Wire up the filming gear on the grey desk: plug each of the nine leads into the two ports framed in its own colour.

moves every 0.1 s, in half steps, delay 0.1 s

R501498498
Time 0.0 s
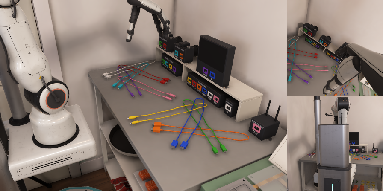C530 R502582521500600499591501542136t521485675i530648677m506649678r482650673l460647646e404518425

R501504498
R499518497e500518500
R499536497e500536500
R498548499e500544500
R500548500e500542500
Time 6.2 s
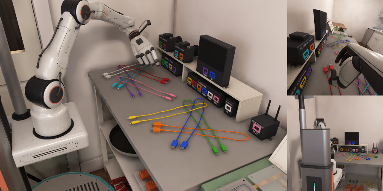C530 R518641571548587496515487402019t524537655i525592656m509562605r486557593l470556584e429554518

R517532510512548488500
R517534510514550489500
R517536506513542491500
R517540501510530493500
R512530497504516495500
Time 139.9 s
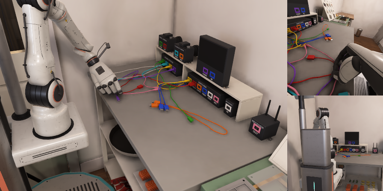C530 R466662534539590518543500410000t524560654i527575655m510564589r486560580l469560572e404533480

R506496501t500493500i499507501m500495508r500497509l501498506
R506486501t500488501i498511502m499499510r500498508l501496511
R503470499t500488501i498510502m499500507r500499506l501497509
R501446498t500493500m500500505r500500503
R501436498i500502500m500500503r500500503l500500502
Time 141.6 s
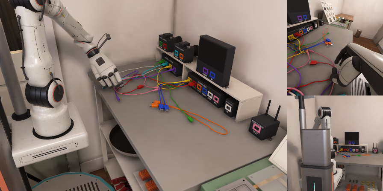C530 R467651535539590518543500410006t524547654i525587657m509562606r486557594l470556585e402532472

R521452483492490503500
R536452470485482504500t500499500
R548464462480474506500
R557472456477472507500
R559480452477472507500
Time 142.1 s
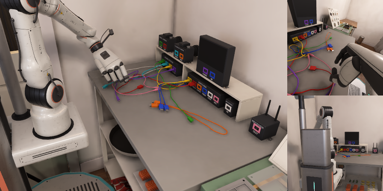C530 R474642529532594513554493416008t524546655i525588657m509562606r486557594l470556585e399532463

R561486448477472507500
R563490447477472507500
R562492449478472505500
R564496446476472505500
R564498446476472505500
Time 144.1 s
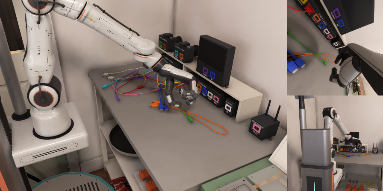C530 R543644468516587453597493522008t524546655i525588657m509562606r486557594l470556585e415533469

R536542479486482502500
R519544493494492499500
R506528501
hold
hold
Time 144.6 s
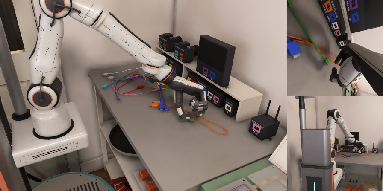C530 R551654463520582446593500536008t524546655i525588657m509562606r486557594l470556585e427536470

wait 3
R498498499
hold
hold
R491508520500498500500
R484518539
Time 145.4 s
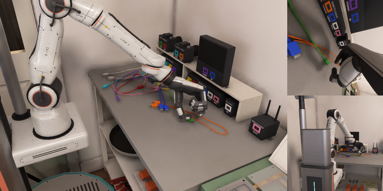C530 R551654463521582447593500536008t524546655i525588657m509562606r486557594l470556585e427536470

R484522541
R489522530
R493520516500498500500
R496516509
R498512504
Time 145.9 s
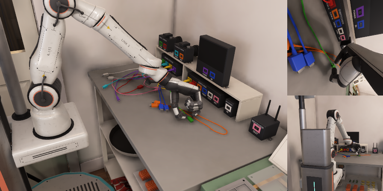C530 R548660471521582447593500537008t524546655i525588657m509562606r486557594l470556585e429536472

R497510501
R498508499
hold
R498506499499500502500
hold
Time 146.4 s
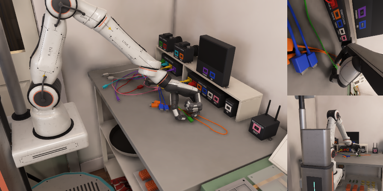C530 R549661472522582447593499537008t524546654i525588656m509562606r486557594l470556585e430537473

hold
R498502499t500503500i500498501
R498500499t500505500i500496500
R499504497i500495500
R499506497t500503500i500495500
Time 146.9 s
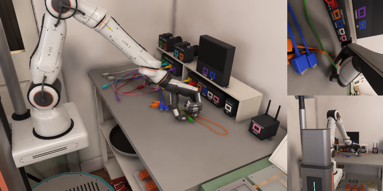C530 R549661472522582447593499537005t524548654i525587657m509562606r486557594l470556585e430537473

R497506497t500502500i500499500
Rt500502500
Rt500503500i500501500
Rt500503500
Rt500499500i500499500
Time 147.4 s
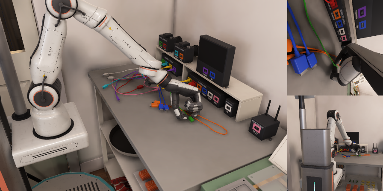C530 R549661472522582447593499537000t524552655i525586656m509562606r486557594l470556585e430537473

Rt501503498i501495498m500500498r500500498l500500498
Rt502507496i502490496m500499495r500500496l501500496
R496498498t501511495i502488495r500500496
R495490498m500500495r500500496l501501496
R496480498t501510496m500500495r500500496l501501496
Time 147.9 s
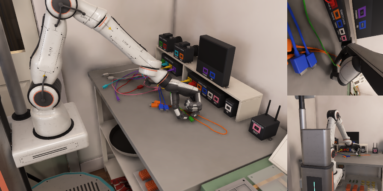C530 R549661472522582447593500537000t525554654i526584656m509561601r486557590l470556581e430537473

R499472497i502490495r500500496
R498464499m500500496r500501496l500501497
R498464499m500500496r500501496l500501497
R498476499
Rt501510495m500500496r499501497l500501497
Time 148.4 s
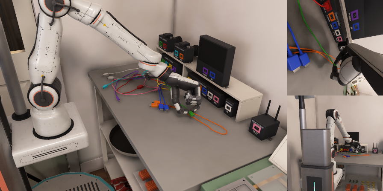C530 R548653472522582447593500537000t525554654i526584656m509562594r486557583l470558576e425535471

hold
Rm500501497r499502498l500501498
R499496502t502513493i503487493m500502498r500502499
R496476514500494500500t503522488i504478488m500502500r500502499
R489456530497488501500t504527483i505473483m500501500r500502499
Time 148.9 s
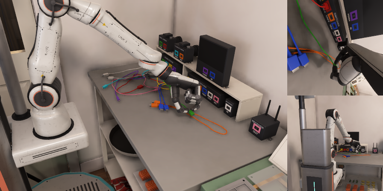C530 R548652472522582447593500538000t525554654i526584656m509563590r486559581l469559573e424535471

R482444553495480502500t504527483
R478446573494474504500t505528483i504472482m500500499
R475450583496472505500
R472456586496472505500m500500499l500500499
R473458589498472505500
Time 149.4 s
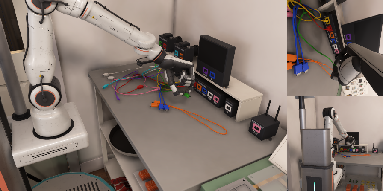C530 R544638490531580448582504557000t523554654i525584657m509564590r486561580l469559573e414533470

R471460592498472504500
R471462592500472504500
R470464592499472506500
R470466590500472504500
R470470592500470504500
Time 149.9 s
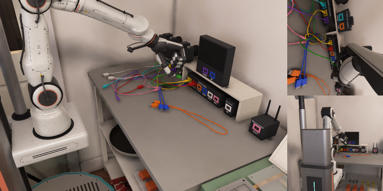C530 R537628515541579456564509576000t523554654i525584657m509564589r486561580l469559572e408532470

R468470591500470504500
R468472591502470505500
R466472594502470505500
R465476592502470505500
R465478592502470505500
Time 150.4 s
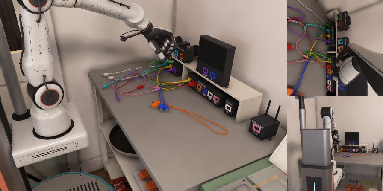C530 R529620541550580467540512591000t523554654i525584657m509564589r486561580l469559572e407532471

R466480590505468504500
R464480589505468504500
R464482589505468504500
R463484591504468506500
R466486590505468504500
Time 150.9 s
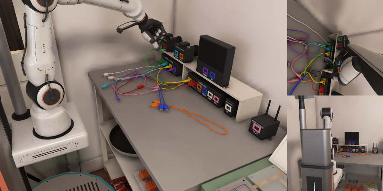C530 R519615567554582484512511599000t523554654i525584657m509564589r486561580l469559572e410533475

R465486592505466504500
R467488593505466504500
R468490595505466502500
R474494591507466503500
R480496592508466501500
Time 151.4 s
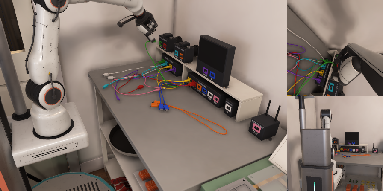C530 R511612594554584503481509598000t523554654i525584657m509564589r486561580l469559572e417535484

R487498591508468501500
R498502578508476501500
R511506564508484501500
R520506542506492501500
R522504523504496500500
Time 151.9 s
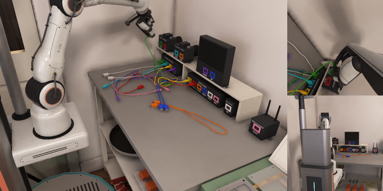C530 R510613616551584518460504591000t523554654i525584657m509564589r486561580l469559572e427541496

R516500509t507529483i506471481r499501499
hold
R499498497
hold
hold
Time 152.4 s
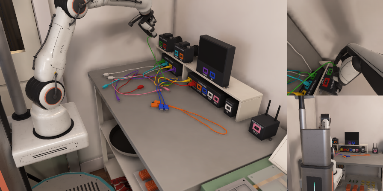C530 R513614619551584520459503591000t524554654i526583657m509564589r485562579l469559572e430544500

hold
hold
R500498496
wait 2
R499496497
hold
R501502498502500501500
R503512499504502502500
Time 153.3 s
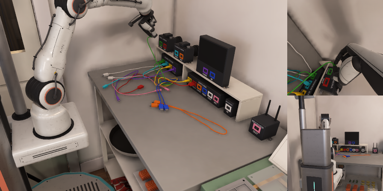C530 R513614619551583520459503591000t524554654i527583657m509564589r485562579l469559572e430543499

R504520500505502502500
R504522500506502501500
R505522498506502501500
R505520498506502501500t507529482
R505520498506504501500
